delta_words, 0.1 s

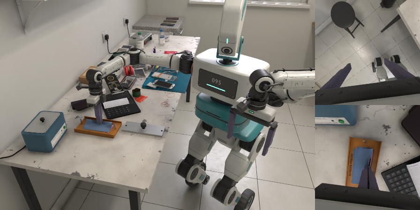R -318 820 1115, -1 100 -7, 24 7 97, 2. L 324 644 730, 0 100 0, -73 0 68, 128. Base. Camera 854, -1 54 84, 100 1 0

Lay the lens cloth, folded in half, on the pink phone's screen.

R right 0 open 14 B500500500
